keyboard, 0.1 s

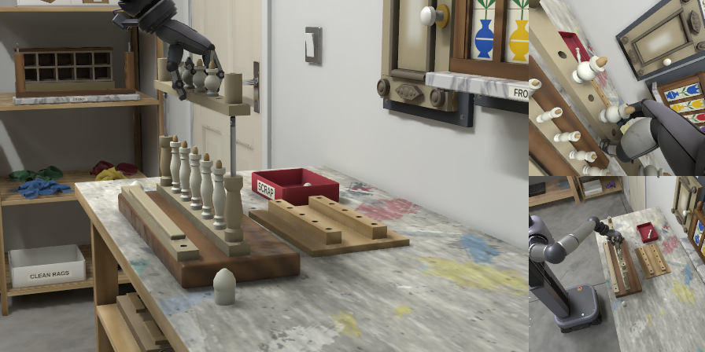R -108 125 1283, 7 98 -18, 94 -1 34, 25, tips 13 21 104, 20 58 105, 6 58 105, -8 29 57. Base. Camera 364, 0 20 98, 100 0 0

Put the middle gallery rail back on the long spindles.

> f1 e1 j1 x15
